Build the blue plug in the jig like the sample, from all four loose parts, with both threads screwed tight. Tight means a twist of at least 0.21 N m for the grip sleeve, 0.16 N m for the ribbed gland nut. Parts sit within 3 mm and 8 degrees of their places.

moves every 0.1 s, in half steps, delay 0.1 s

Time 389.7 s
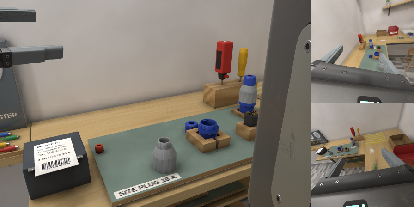C522 R680494326453534582587501549110e698487208 L455509358575507565557542430110e409528254

hold
L508502502496500499500
L519506507488500499492
L539514517475498499500
L564524526461494498494
L582530533449492497500
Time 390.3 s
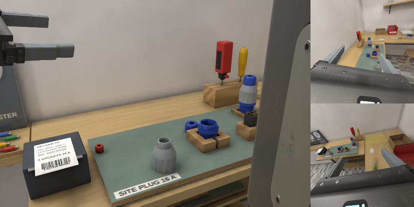C522 R680494326453534582587501549110e698487208 L461511361575515565558533425097e408526256

L591532537443488495493
L589532537443486495500e485450600
L581532530449484497500e502468606
L575530529452482500493e525500621
L583532531449480498500e553516647
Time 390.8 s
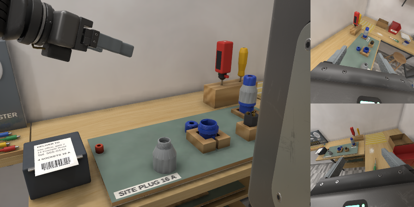C522 R680494326453534582587501549110e698487208 L483520370569542559567494426083e404516278

L594534536446476500493e565498663
L597534539446472502500e568462660
L595534538445468504493e569438649
L594534534447466504500e582426640
L591536533451464505494e592424627
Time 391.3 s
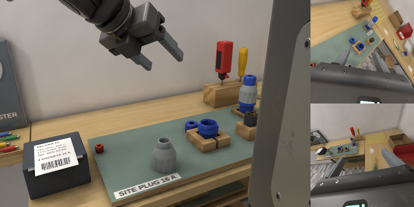C522 R680494326453534582587501549110e698487208 L507529379555568548582465455068e420512317

L591538533452462508500e603420615
L591540533452460510497e611420601
L591540533456458511500e623418587
L589542532458456511500e631422573
L589542530459454514500e647424563
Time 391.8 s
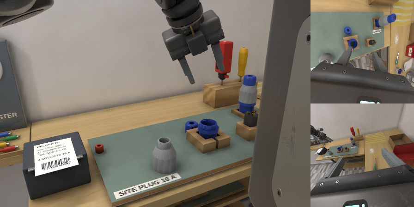C522 R680494326453534582587501549110e698487208 L531539388535589530593462503059e448491346

L589544530462452517500e661430548
L587546532466452520500e676440531
L585546531470452519500e689454512
L570542525475460516500e676472494
L557538518481466516500e663490480
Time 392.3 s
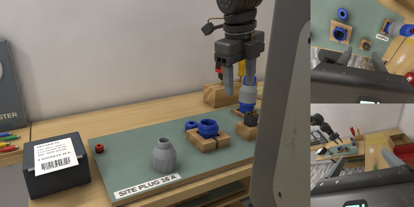C522 R680494326453534582587501549110e698487208 L553551396511599510585486551059e491475356

L546534515486472515500e660510467
L534526511489478511500e644520458
L525516509494486507500
L513508506
L504504501500498500500
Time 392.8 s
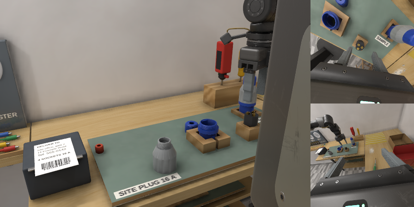C522 R680494326453534582587501549110e698487208 L563558400500600500573500568059e530477348

hold
hold
L500500500
L502500501500500500497
L499508498
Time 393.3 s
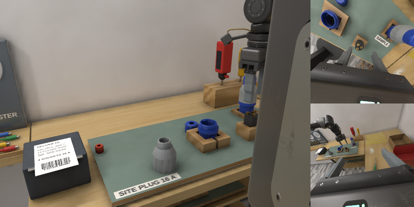C522 R680494326453534582587501549110e698487208 L563558400500600500573500568059e532478347

L495520496
L491538494500500500494e477512510
L492552490500500500491e471512515
L494550490
L497538495
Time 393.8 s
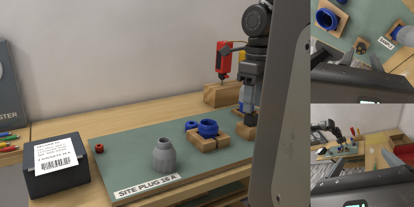C522 R680494326453534582587501549110e698487208 L562567398500600500573500569047e528480349

L499522498
L500508500
hold
L500500500500500500479
hold
hold
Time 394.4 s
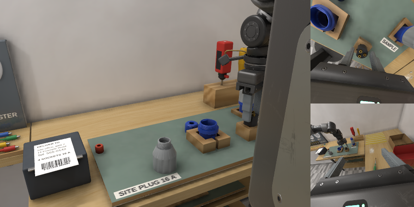C522 R680494326453534582587501549110e698487208 L562571398500600500573500569047e527483349

hold
hold
hold
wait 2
L500486500
L500470500
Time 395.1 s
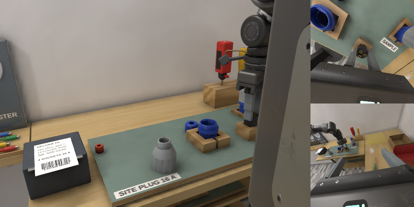C522 R680494326453534582587501549110e698487208 L562571398500600500573500569031e527483349

L498450501500502500500
L496436499500510500500
L486432496500538500500
L475442491498566499500
L463458490498580499500
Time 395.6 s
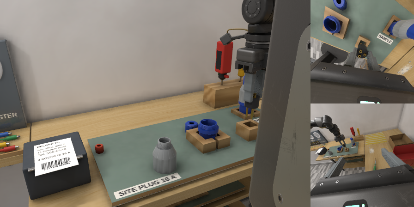C522 R680494326453534582587501549110e698487208 L560556397500600501584500554031e523473350

L458472488500584500500
L456484488500584500500
L454490487500584500500
L456496488498584499500
L456498488498584499500
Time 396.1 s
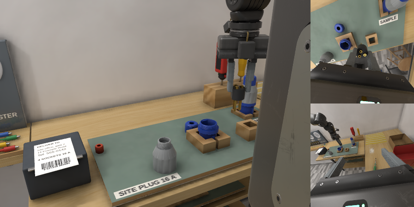C522 R680494326453534582587501549110e698487208 L549551394500600500598500481031e509460352

L454502487500586500500
L452504487500584500500e454480500
L450506486500580500500e449494503
L452510487500572500500e449498503
L459512489500554500500e458504503
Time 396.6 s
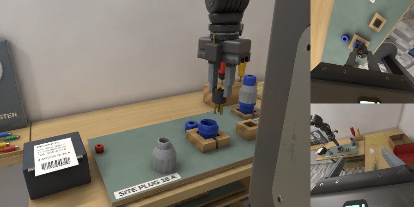C522 R680494326453534582587501549110e698487208 L537552391500600500558500419031e497454353

L471508492500532500500e468510504
L486506496500514500500
L496502499
hold
L500498500500500500500
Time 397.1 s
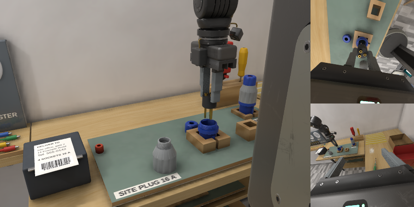C522 R680494326453534582587501549110e698487208 L532554390500600500540500408031e489455353

L500500500
L500510500
L500522500
L500538500
L500548500
L501546498
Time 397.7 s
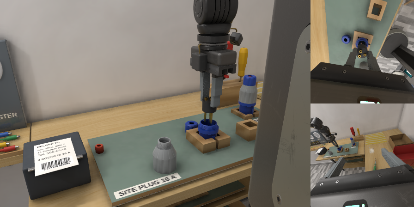C522 R680494326453534582587501549110e698487208 L532558390500600500540500408031e490458354

L500532500
L500524500
L498520499
L498518499e499524504
L500516500500502500518e497524503
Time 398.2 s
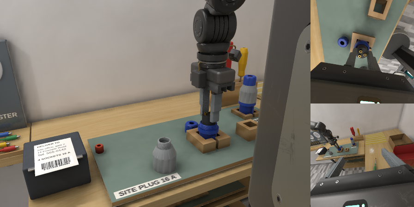C522 R680494326453534582587501549110e698487208 L532567390500600500540500408031e491465355

Le495520503
L500502500500500500500
hold
hold
hold
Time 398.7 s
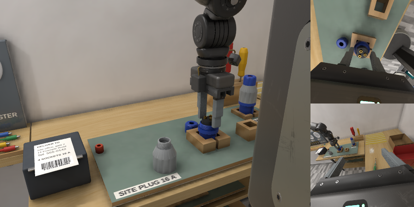C522 R680494326453534582587501549110e698487208 L532569390500600500539500408049e490469356

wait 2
L498490499
L498476499500498500504
L490458491500484500500
L478450482500466500509
L464460472500444500500
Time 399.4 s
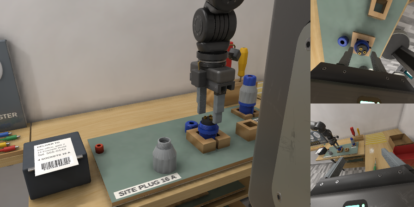C522 R680494326453534582587501549110e698487208 L531565389500600500543500410053e488465355

L454478463500428500507
L451492460500422500500e434498490
L452498462498422499508
L456500463498422499500
L459504462498422499500
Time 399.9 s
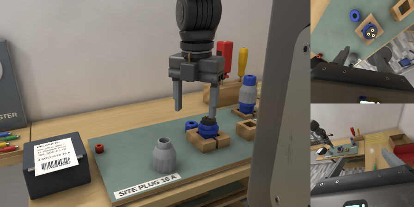C522 R680494326453534582587501549110e698487208 L520559380500600500588500452075e472463353

L457506461500422500500
L454510463500422500500
L453512460498428499500
L454512463498438499500e451512482
L465510470499456502500e466504487
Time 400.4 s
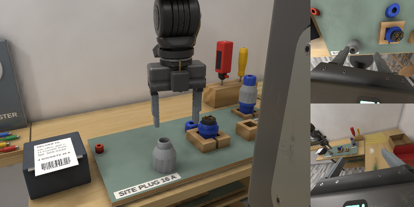C522 R680494326453534582587501549110e698487208 L509561370501600500598499519075e456468349

L477508479499474502500
L489506489500488500500
L497502497
hold
hold
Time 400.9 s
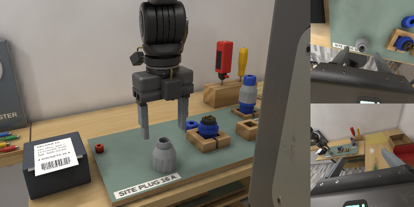C522 R680494326453534582587501549110e698487208 L503562366500600500591500541075e450469347

L500510500
L500522500500500500495
L499540502
L499552502500500500491
L500562500
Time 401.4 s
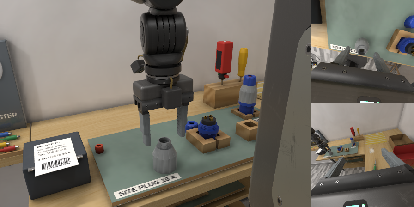C522 R680494326453534582587501549110e698487208 L503568366500600500591500540066e451472348

L500560500
L500546500
L498528499
L500514500
hold
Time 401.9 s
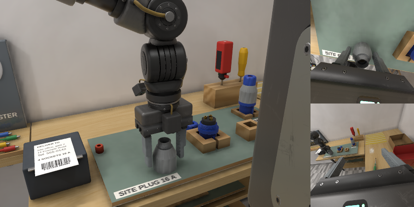C522 R680494326453534582587501549110e698487208 L503580366500600500591500540066e453481349

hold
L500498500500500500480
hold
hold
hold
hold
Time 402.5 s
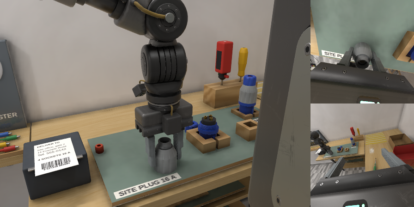C522 R680494326453534582587501549110e698487208 L503580366500600500591500540052e453482349

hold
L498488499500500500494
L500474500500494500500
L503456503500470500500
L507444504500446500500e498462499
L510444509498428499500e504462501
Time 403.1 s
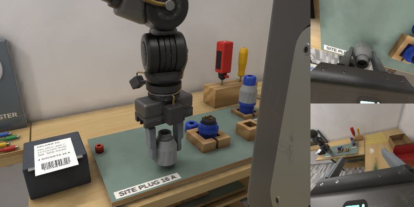C522 R680494326453534582587501549110e698487208 L504574366500600500585500553052e452479348

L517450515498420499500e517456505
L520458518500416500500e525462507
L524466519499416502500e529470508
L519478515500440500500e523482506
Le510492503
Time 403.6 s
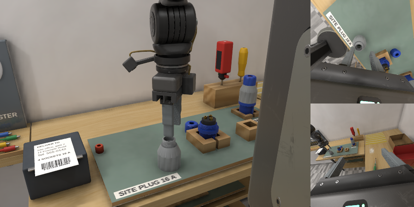C522 R680494326453534582587501549110e698487208 L508562370500600500529500596046e456469349

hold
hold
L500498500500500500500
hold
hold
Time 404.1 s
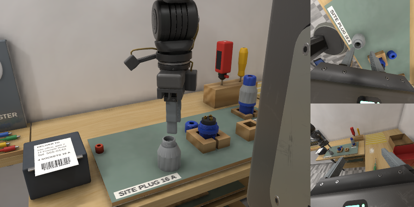C522 R680494326453534582587501549110e698487208 L509562371500600500524500597046e457468350

hold
hold
L495498496500494500510
L493496494500488500531
L489492489500478500500
L486488484500472500500
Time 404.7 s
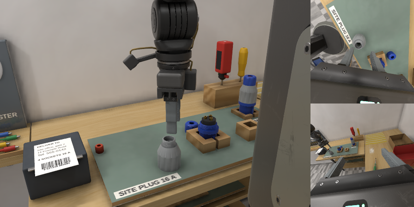C522 R680494326453534582587501549110e698487208 L508561370500600501520500598056e457468349

L485490486500474500500e488488492
L488496491498482499500e491486494
hold
hold
hold
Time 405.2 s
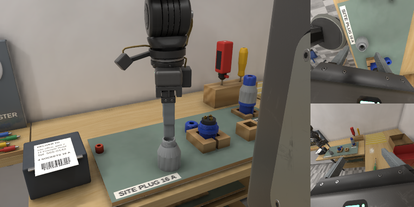C522 R680494326453534582587501549110e698488208 L505560368500600500502500600077e453466348

hold
L501512498500500500497
L501526498500500500494
L501546498
L498562499500500500496
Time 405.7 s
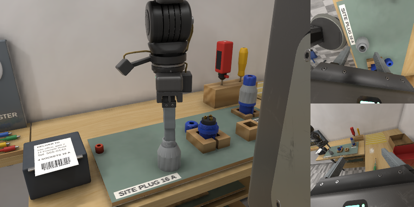C522 R680494326453534582587501549110e698487208 L506563367500600500502500600071e454468348

L498570499
L500566500
L500552500
L500536500
L500518500
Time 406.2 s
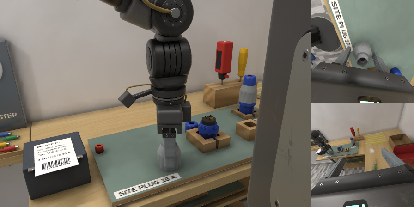C522 R680494326453534582587501549110e698487208 L506579367500600499502501600066e455479350

L501506498502500501497
L500500500502500501497
L500498500500500500480
hold
hold
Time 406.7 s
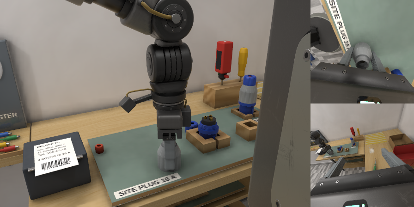C522 R680494326453534582587501549110e698487208 L506580367500600500502500600052e456481350

hold
L500500500500500500494
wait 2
L500486500500498500500e499484502
L500468500500492500500e498470499
L507442506500470500500
L513426512500444500500
L525424521500424500500
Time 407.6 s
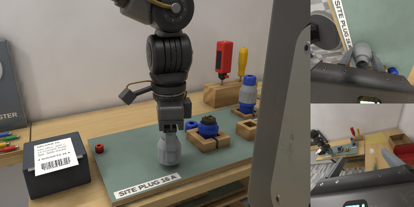C522 R680494326453534582587501549110e698487208 L506574368500600500493500600052e456476350

L535436530500416500500e539450509
L543454539500412500500e548460513
L548464544500410500500e558468514
L554478546498410499500e564484515
L555488550500412500500e571494515
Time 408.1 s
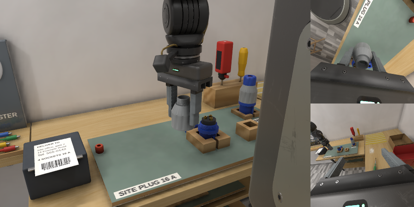C522 R680494326453534582587501549110e698487208 L515559376500600500427500568052e465466352

L558498553502418501500
L558506553502426501500
L547508542501448498500
L532510527501468498500
L515506512
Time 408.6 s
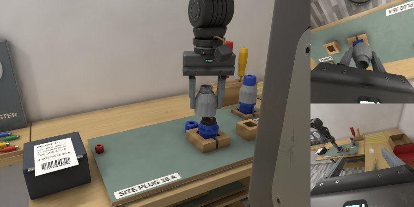C522 R680494326453534582587501549110e698487208 L530559389500600499400500507052e483469355

L503502503502496501500
hold
hold
L500510500500492500500
L500520500500484500500
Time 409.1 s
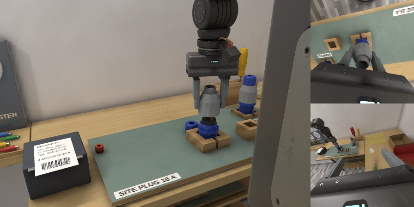C522 R680494326453534582587501549110e698487208 L532559390500600500400500500052e486470356

L498526499500486500500
L498526499500492500500
L499526498
L501522498500508500500
L502512501500548500500e508492500
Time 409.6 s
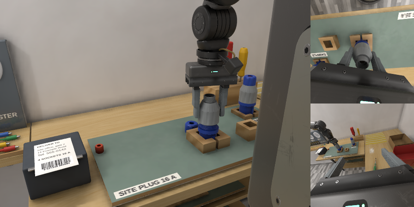C522 R680494326453534582587501549110e698487208 L532566390500600500400500491052e486475356

L500504500500592500500e511474499
L498502499500618500500
L498504501500622500500
L498504501500622500500
L498502499500620500500e513472497
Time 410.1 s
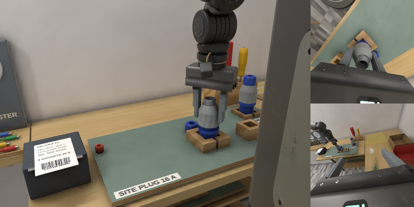C522 R680494326453534582587501549110e698487208 L532567390500600500423500564052e488471356

L498502499500620500500
L498502501500622500500e511488499
L498502501500622500500e502502501
L498502499502622501500e502504501
L498502499502622501500e502502501
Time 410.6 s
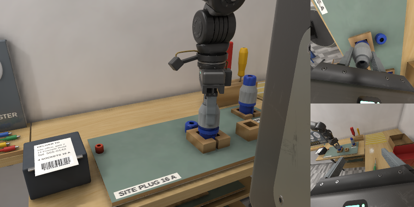C522 R680494326453534582587501549110e698487208 L532567390500600500522500598052e490466355

L498502499500620500500e502500501
L499502502499620502500e502502501
L500502500501620502500e502504501
L498502499502622501500e500502500
L498502499500622500500e498498499
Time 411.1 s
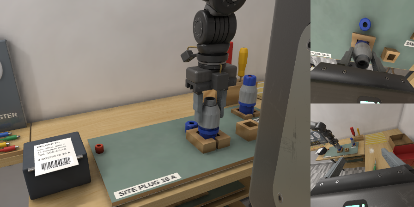C522 R680494326453534582587501549110e698487208 L532567390500600500597500526052e491466355

L498502501500622500500e502502501
L500502500500622500500e502502501
L500502500500622500500e506498500
L498502499500620500500e500500500
L498502499500620500500e496506501
